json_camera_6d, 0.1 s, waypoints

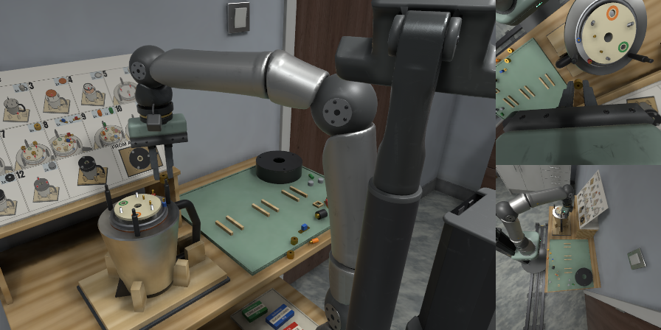R -180 16 817, 1 89 45, -96 13 -24, 17. Base. Camera 620, 0 -89 -45
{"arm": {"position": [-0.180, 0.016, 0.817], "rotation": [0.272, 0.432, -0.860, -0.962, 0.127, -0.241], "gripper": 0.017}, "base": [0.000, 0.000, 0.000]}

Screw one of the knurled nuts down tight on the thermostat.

{"arm": {"position": [-0.217, 0.014, 0.760], "rotation": [0.616, 0.355, -0.703, -0.788, 0.284, -0.547], "gripper": 0.001}, "base": [0.000, 0.000, 0.000]}
